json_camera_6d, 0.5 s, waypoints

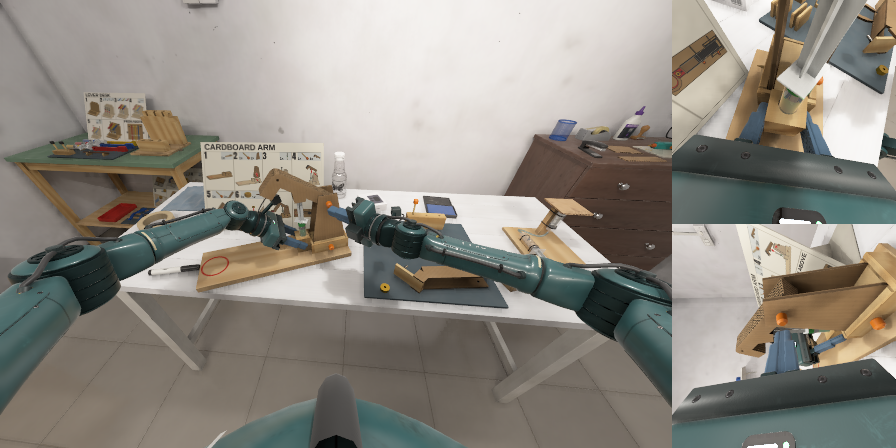R -6 -32 579, -74 -31 60, 24 71 67, 0. L -108 49 694, 75 34 57, 31 59 -75, 44. Base. Head 0 38. Camera 515, 0 -79 -62
{"right": {"position": [-0.006, -0.032, 0.579], "rotation": [0.630, -0.636, 0.445, 0.242, 0.705, 0.666], "gripper": 0.000}, "left": {"position": [-0.108, 0.049, 0.694], "rotation": [0.592, -0.735, -0.332, 0.308, 0.586, -0.749], "gripper": 0.044}, "base": [0.000, 0.000, 0.000], "head": [0.001, 0.664]}

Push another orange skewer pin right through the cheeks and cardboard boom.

{"right": {"position": [0.061, -0.020, 0.525], "rotation": [0.631, -0.633, 0.449, 0.243, 0.711, 0.660], "gripper": 0.020}, "left": {"position": [-0.107, 0.052, 0.690], "rotation": [0.596, -0.725, -0.344, 0.283, 0.591, -0.755], "gripper": 0.034}, "base": [0.000, 0.000, 0.000], "head": [0.001, 0.664]}
